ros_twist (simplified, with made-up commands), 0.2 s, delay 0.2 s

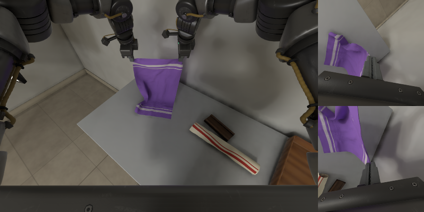R 709 -111 276, 31 0 -95, 95 -1 31, 2. L 709 138 276, 31 0 -95, 95 0 31, 1. Base. Head 0 54. Camera 123 0 672, 59 0 -81, 0 -100 0

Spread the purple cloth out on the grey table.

right_twist: {linear: {x: -0.001, y: 0.000, z: 0.227}, angular: {x: 0.10, y: -0.02, z: 0.04}}
right_gripper: {position: 0.000}
left_twist: {linear: {x: -0.001, y: 0.003, z: 0.228}, angular: {x: -0.11, y: -0.08, z: -0.05}}
left_gripper: {position: 0.000}
cmd_vel: {linear: {x: 0.000, y: 0.000}, angular: {z: 0.00}}
head: {pan: 0.00, tilt: 0.00}
